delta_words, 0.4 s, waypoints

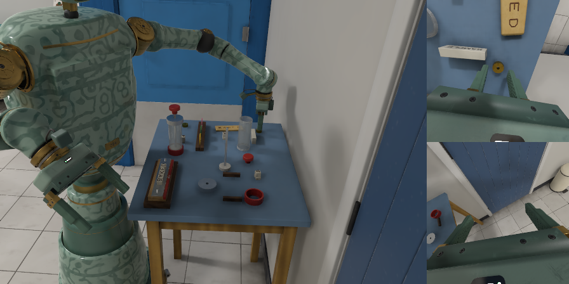R -194 450 514, 72 63 -28, -36 0 -93, 110. L 219 681 1313, 0 100 0, 16 0 99, 40. Base. Camera 717, 2 51 86, 100 -3 0

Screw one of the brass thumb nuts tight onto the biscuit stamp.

R right 0 L left 3 down 20 tipaway 0 B500500500
